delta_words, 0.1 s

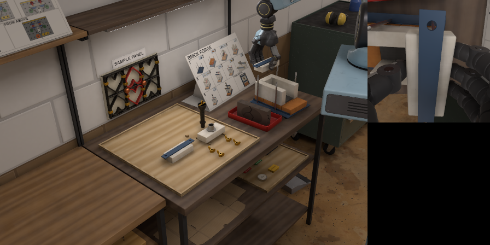R 353 835 1936, 0 100 -1, -65 0 76, 50, tips 0 -38 175, 30 36 178, 0 36 178, -30 35 178. Base. Camera 1052, -3 51 86, 100 5 0

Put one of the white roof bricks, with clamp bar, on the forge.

R right 11 down 26 away 17 tipaway 0 close 15t500526492i500485497m500485496r500485496
